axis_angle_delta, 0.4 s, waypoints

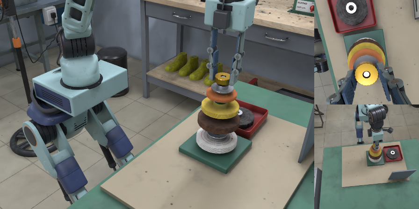R 577 4 251, 0 1 -100, 100 8 1, 40. Base. Camera 922 -691 630, -53 67 -53, 78 62 0

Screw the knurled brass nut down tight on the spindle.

position: 0.0 0.0 0.0; rotation: 0.00 0.01 -1.00 50.7; gripper: 0.0
base: 0.0 0.0 0.0
